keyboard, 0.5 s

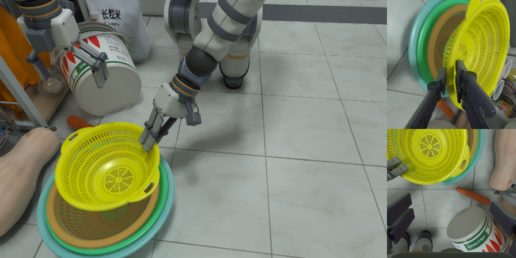R -268 356 453, 0 100 0, -99 0 13, 120. L -116 494 389, -55 77 -32, -65 -64 -41, 13. Camera 712, -2 76 65, 100 3 0

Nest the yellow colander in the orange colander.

L> a29 f2 s16 q1 x13
